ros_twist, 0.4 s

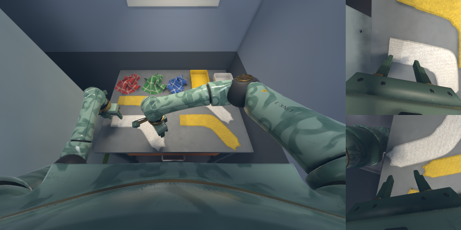R 326 69 921, -1 -1 -100, 84 55 -1, 55. L 433 344 867, 5 0 -100, 0 -100 0, 55. Base. Head 0 60. Camera 99 -1 1474, 50 0 -87, 0 -100 0

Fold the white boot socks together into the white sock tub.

right_twist: {linear: {x: -0.056, y: 0.034, z: -0.149}, angular: {x: 0.01, y: 0.00, z: 0.06}}
right_gripper: {position: 0.046}
left_twist: {linear: {x: 0.009, y: 0.036, z: -0.053}, angular: {x: 0.00, y: 0.13, z: 0.00}}
left_gripper: {position: 0.046}
cmd_vel: {linear: {x: 0.000, y: 0.000}, angular: {z: 0.000}}
head: {pan: 0.00, tilt: 0.00}
